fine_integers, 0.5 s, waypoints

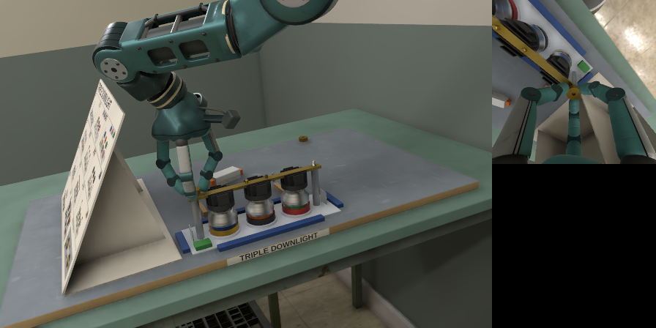R 350 385 936, 0 1 -100, -39 92 0, 20, tips 0 -19 152, 16 9 152, -16 9 152. Base. Camera -315 391 1219, 92 -14 -36, -19 -97 -11
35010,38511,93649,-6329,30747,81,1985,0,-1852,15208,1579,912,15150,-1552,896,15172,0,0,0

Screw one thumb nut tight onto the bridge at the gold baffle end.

35085,38540,93755,10135,29543,692,495,0,-1342,15009,1188,675,14971,-1026,539,14915,7,0,4
